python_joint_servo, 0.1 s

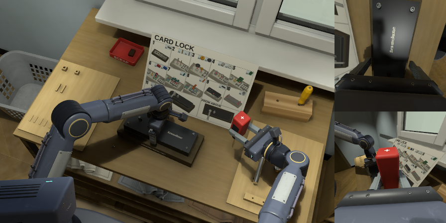R joints 60 32 46 77 33 70 -100, 545 -315 282, 43 85 -31, 89 -45 1, 42. L joints -27 57 2 66 -21 68 -56, 543 -41 88, 1 0 -100, -100 7 -1, 110. Torso joints 422. Base. Camera -81 -298 1413, 46 17 -87, 36 -93 1
right.servo_j([1.056, 0.556, 0.807, 1.348, 0.573, 1.227, -1.738])
right.gripper.move(0.042)
left.servo_j([-0.479, 1.002, 0.036, 1.151, -0.369, 1.181, -0.970])
left.gripper.move(0.110)
torso.move(0.422)
base.move(0.000, 0.000, 0.000)

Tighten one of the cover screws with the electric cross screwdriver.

right.servo_j([1.056, 0.555, 0.807, 1.348, 0.575, 1.227, -1.738])
right.gripper.move(0.032)
left.servo_j([-0.494, 0.933, 0.026, 1.155, -0.349, 1.244, -0.911])
left.gripper.move(0.070)
